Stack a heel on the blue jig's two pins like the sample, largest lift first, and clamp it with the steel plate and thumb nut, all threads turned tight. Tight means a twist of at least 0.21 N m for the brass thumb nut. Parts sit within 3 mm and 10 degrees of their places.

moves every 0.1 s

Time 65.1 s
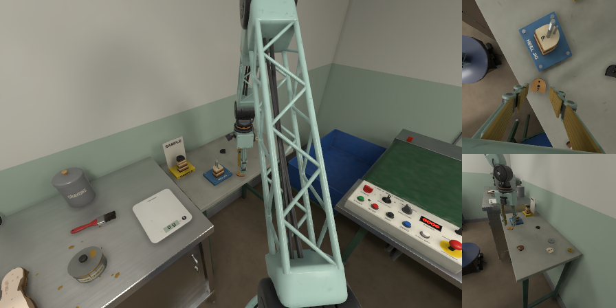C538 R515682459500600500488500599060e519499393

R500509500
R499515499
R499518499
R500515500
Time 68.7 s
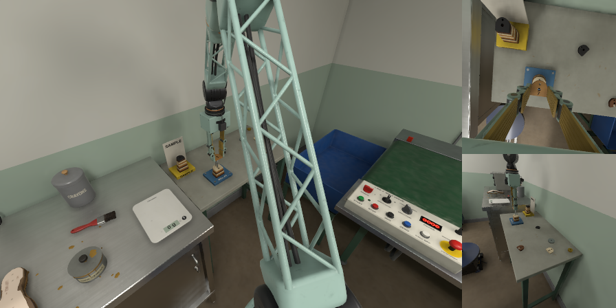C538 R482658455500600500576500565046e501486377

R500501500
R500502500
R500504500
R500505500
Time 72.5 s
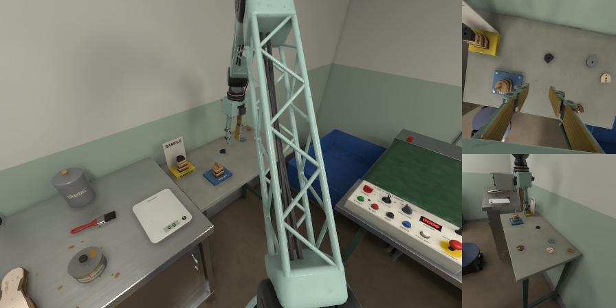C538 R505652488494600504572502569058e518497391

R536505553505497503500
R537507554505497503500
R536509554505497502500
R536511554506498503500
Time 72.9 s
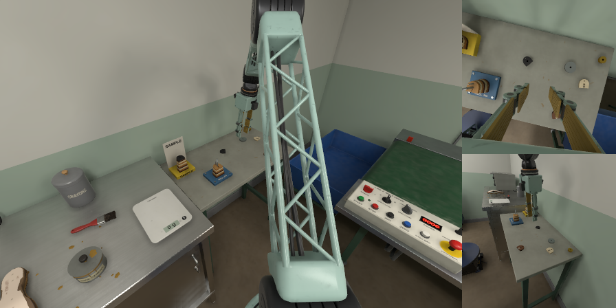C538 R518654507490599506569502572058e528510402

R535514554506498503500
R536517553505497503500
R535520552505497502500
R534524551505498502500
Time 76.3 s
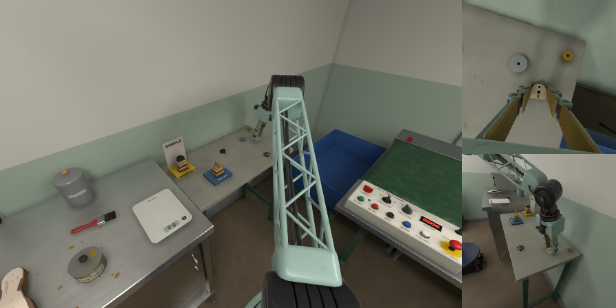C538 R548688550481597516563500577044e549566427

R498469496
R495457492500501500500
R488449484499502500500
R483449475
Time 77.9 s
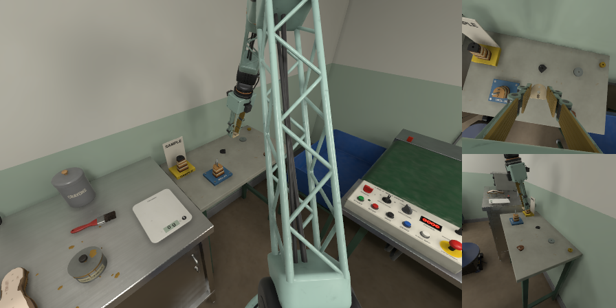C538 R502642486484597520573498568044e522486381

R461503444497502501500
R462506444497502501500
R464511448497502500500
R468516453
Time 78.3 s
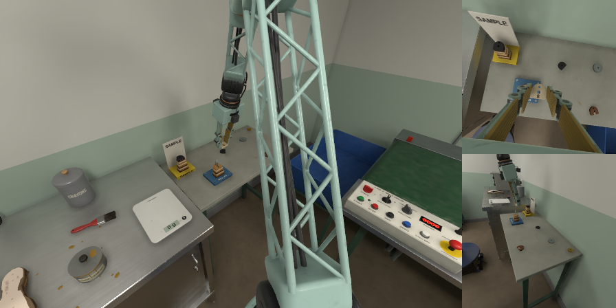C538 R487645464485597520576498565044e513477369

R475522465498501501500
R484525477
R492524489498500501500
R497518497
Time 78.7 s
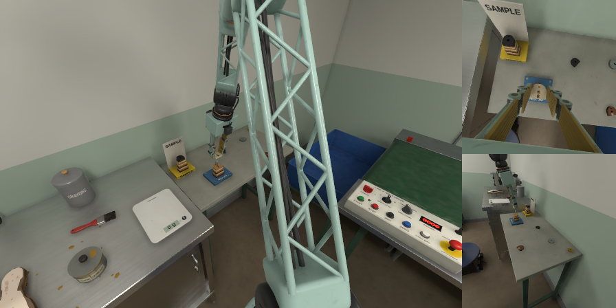C538 R481655455485597519576499565044e508478369

R500510500
R501505500
R500503500
hold
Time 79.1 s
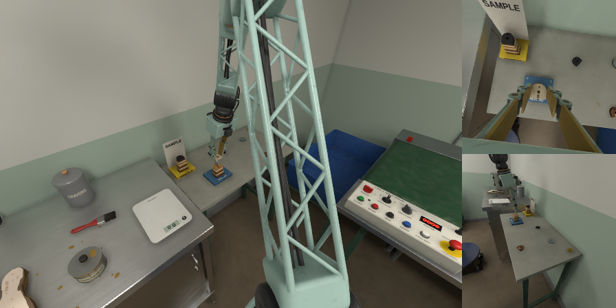C538 R481657455484597518576500565044e508479372

hold
hold
R500501500
R500503500
R500504501
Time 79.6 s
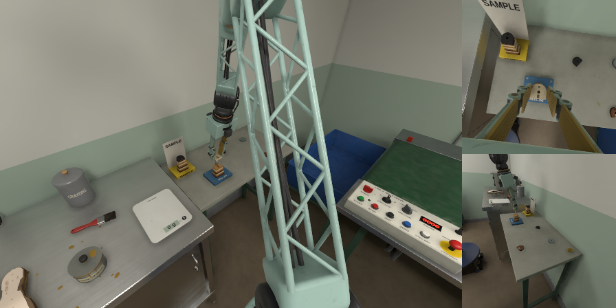C538 R481657455484597518576500565044e508480372

R500504501
R500504500
R500505500
R500505500
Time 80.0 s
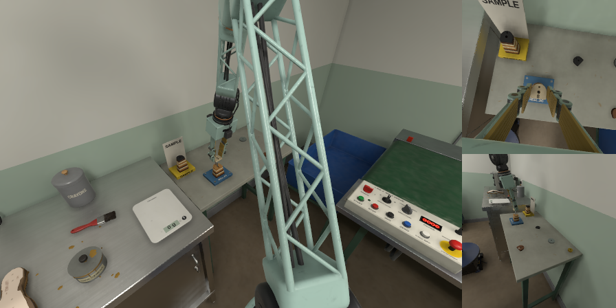C538 R481659456484597518576500565044e508481373

R500505500
R500504500
R500503500
hold
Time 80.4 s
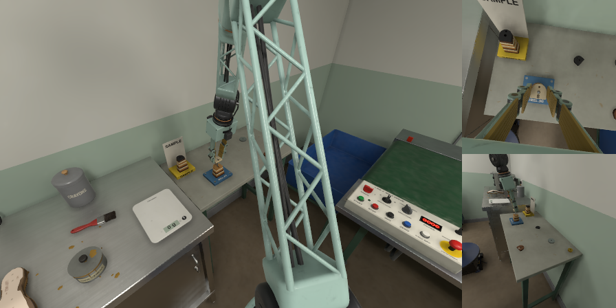C538 R481661456484597518576500565044e507482374

hold
R500501500
R500506500
R500512500
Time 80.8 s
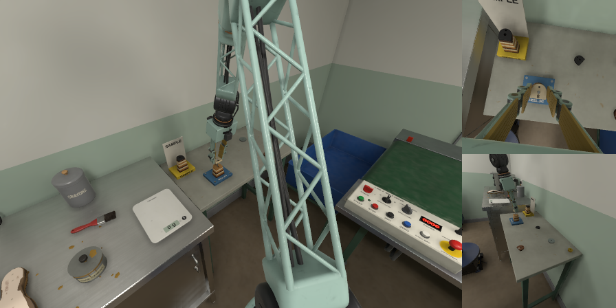C538 R481662456484597518576500565044e507482375

R500519500
R500522500
R500518501
R500512500
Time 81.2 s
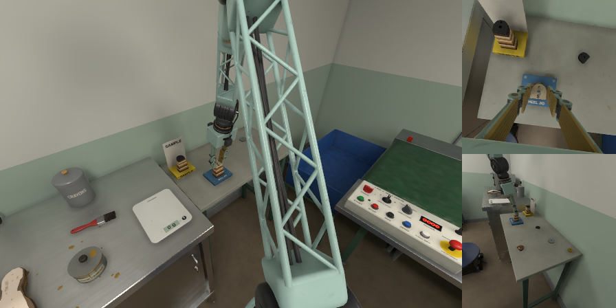C538 R481670456484597519576500565044e506487380

R500505500
R500503500500500500512
hold
hold
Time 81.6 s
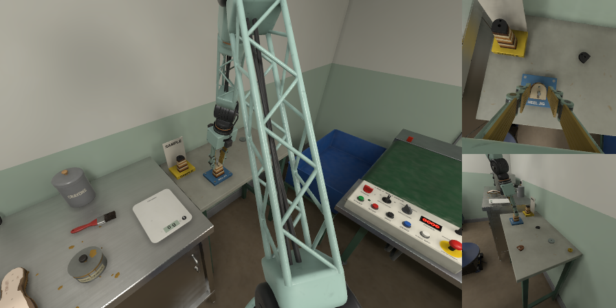C538 R481671456484597519576500565055e506488381

hold
hold
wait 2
R500493500
R500485500
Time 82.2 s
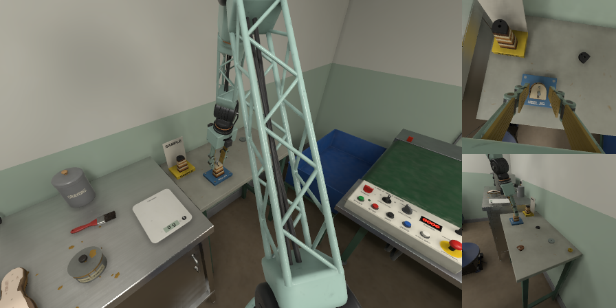C538 R481671455484597519576500565056e506487380

R502474501
R506469504499499499500
R520471513498498499500
R536476523497496498500
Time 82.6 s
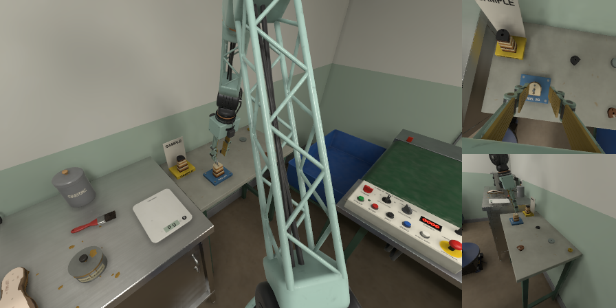C538 R486658459485597517575500566056e510481375

R550486531497495498500
R556492535497494497500
R558498537497493496500
R559502538497493495500
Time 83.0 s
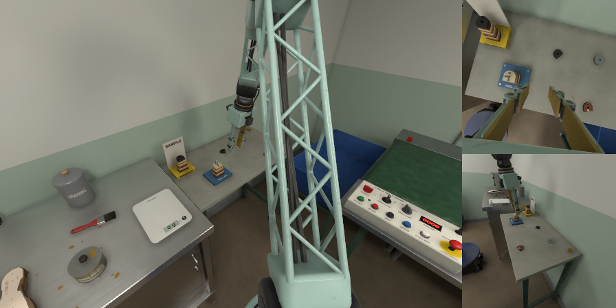C538 R509655473487599511568501573056e522485380

R559506537497493495500
R559510537497493495500
R559514536498492494500
R557517536498492494500
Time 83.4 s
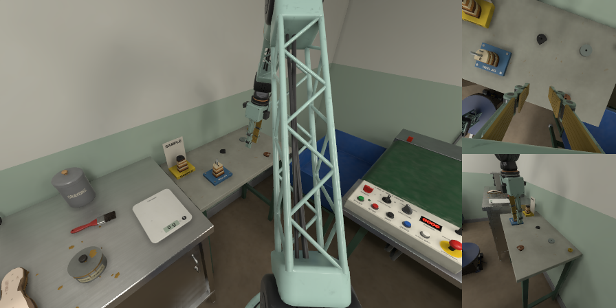C538 R533658487492600504559502580056e534497392

R556521535499493494500
R554526535499494494500
R547531530500495495500
R538535525500495495500
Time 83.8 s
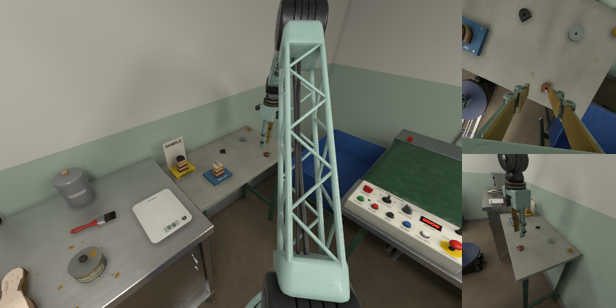C538 R554669499496600499553503585056e544513404

R526537517501496496500
R514533510
R505525504502499497500
R501516501
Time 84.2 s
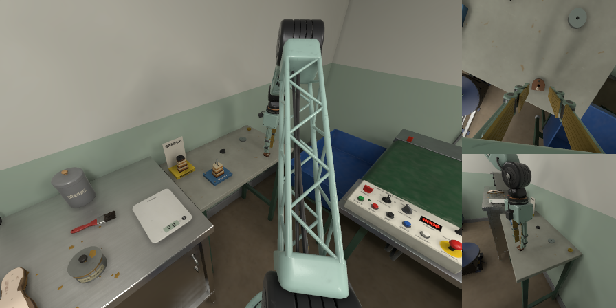C538 R560681503499600499550501587056e548525410

R499508500
hold
hold
hold
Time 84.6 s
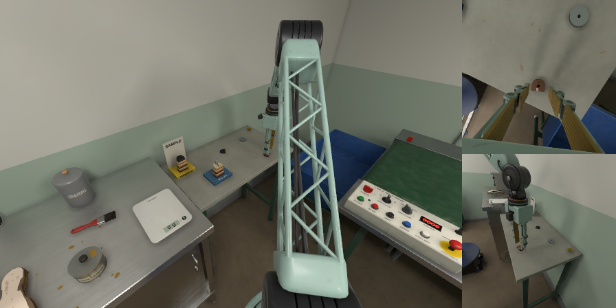C538 R560682503500600500550500587056e547525411

R499504500
R499509499
R499516499
R500518499
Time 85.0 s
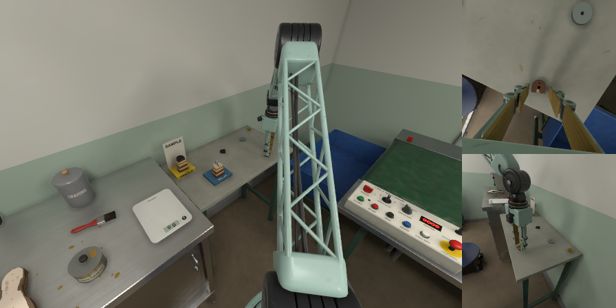C538 R559686503500600500550500587056e547527412

R500515500
R500509500
R500504500
hold
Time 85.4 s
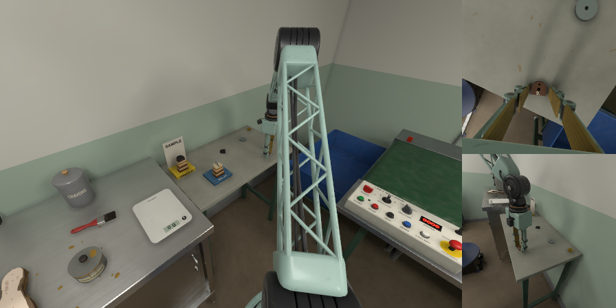C538 R559690503500600500550500587056e547529413

hold
R500500500500500500478
hold
hold
hold
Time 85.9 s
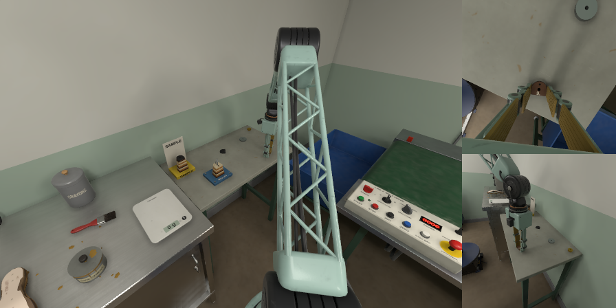C538 R559690503500600500550500587042e547529413

hold
hold
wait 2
R500493500
R499484499
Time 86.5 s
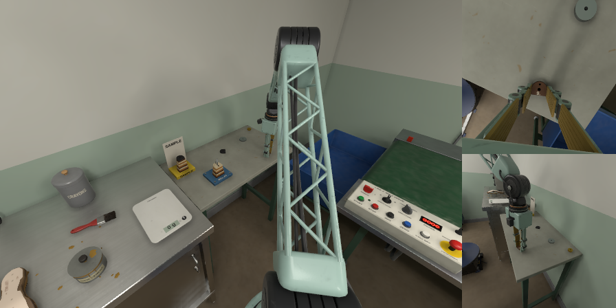C538 R559689503500600500550500587042e547529413

R496467498500501500490
R492455495500503500500
R482446488499504500500
R472446482499505500500
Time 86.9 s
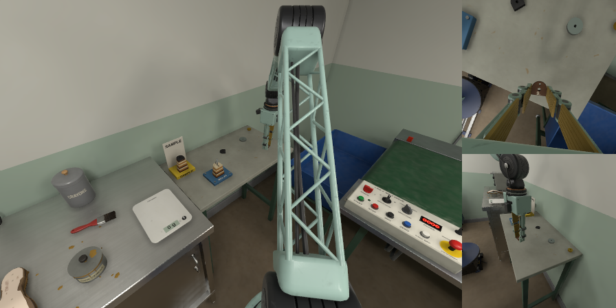C538 R554670500500600501553499585041e544517406

R462450475498506500500
R455456471498506501500
R449465468498506501500
R446472466498507501500
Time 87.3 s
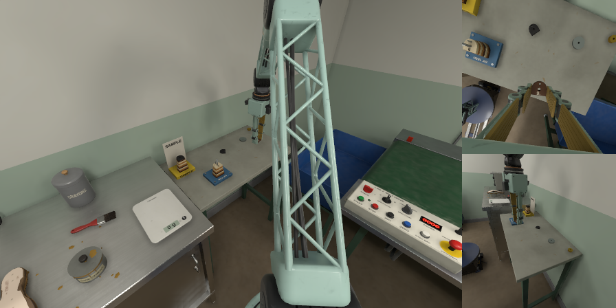C538 R538655490501600502560498580041e533499394

R444479465498507501500
R443483464498507501500
R442488463498507501500
R442492462498507501500
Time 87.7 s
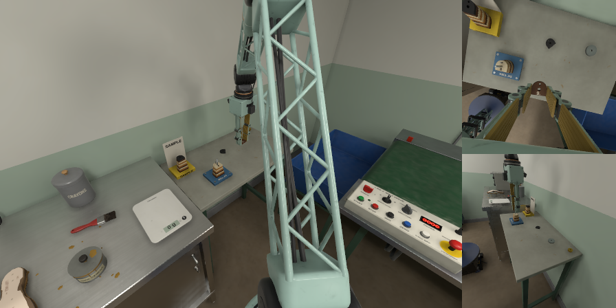C538 R512647474501600502569498573041e520488383

R442498462498506501500
R442502463498506501500
R446509466498505502500
R452514470498504502500
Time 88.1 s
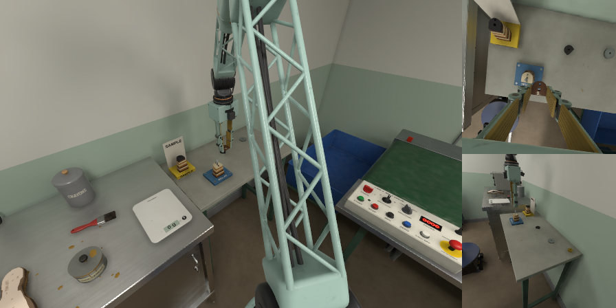C538 R490648459502600501574498567041e507482375

R466521478498503502500
R479524487
R491522494499501502500
R497515498
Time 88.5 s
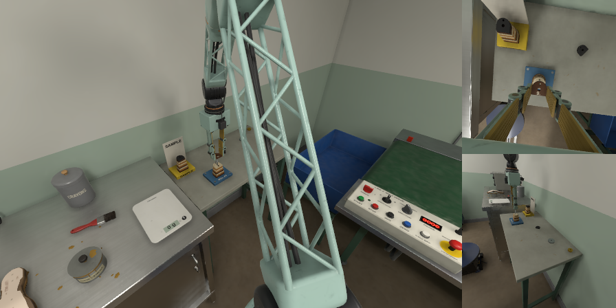C538 R482656455500600500576500565041e501485376

R500507499
R500503500
hold
hold
R500501500
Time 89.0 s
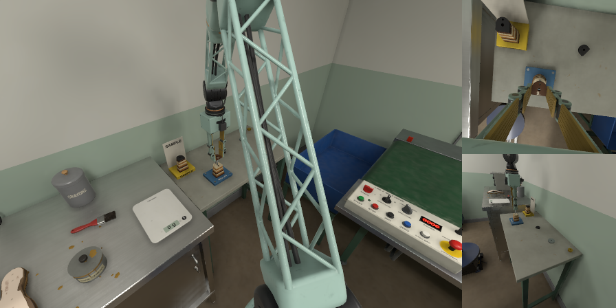C538 R482658455500600500576500565041e501486377

R500502501
R500504501
R500505501
R500505500
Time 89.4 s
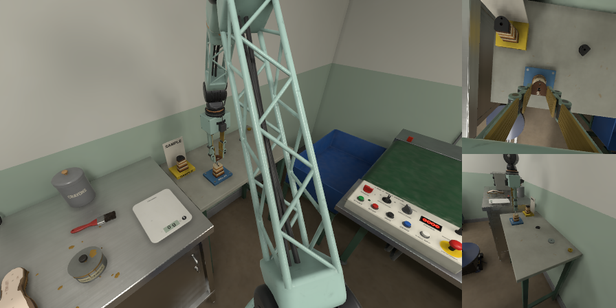C538 R482659455500600500576500565041e501487378

R500505500
R500505500
R500505500
R500504500
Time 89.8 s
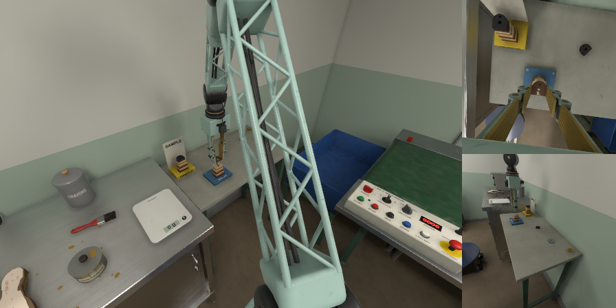C538 R482661455500600500576500565041e501488380

hold
hold
hold
R500505500
R500511500
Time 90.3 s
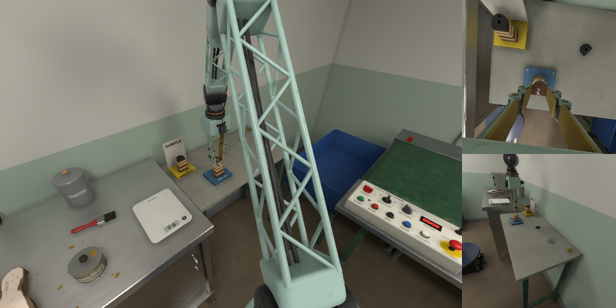C538 R482662455500600500576500565041e501488380

R500516500
R500518500
R500515500
R500510500
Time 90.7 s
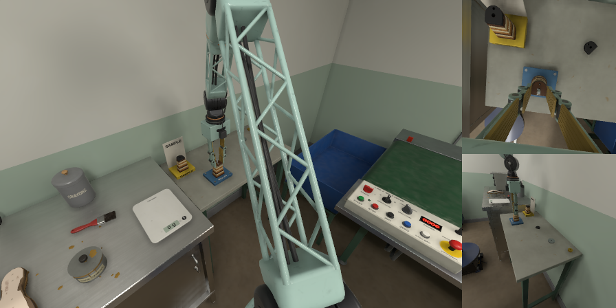C538 R482669455500600500576500565041e500492384

R500504500
R500502500500500500512
R500501500
hold
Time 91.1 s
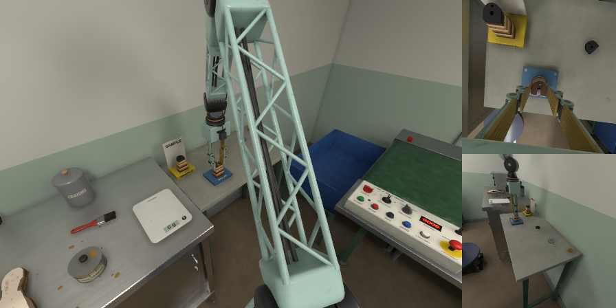C538 R482670455500600500576500565054e500492384

hold
hold
hold
R500493500
R500485500
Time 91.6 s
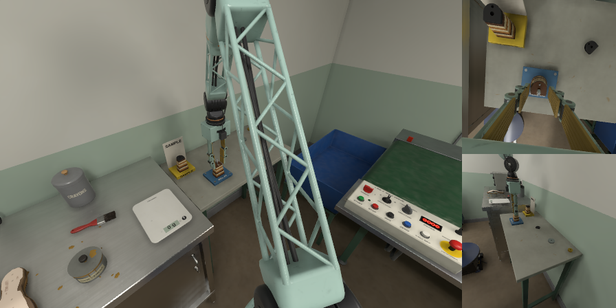C538 R482669455500600500576500565054e500492384

R500476503500498500500
R501473510500495500500
R503475527500489500500
R505481545500483500500
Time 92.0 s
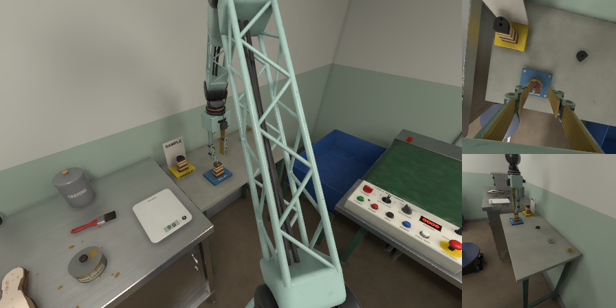C538 R483658462500600501568500573054e501488381

R506491560499476500500
R507499566499472500500
R507506570501469500500
R507511569502469500500
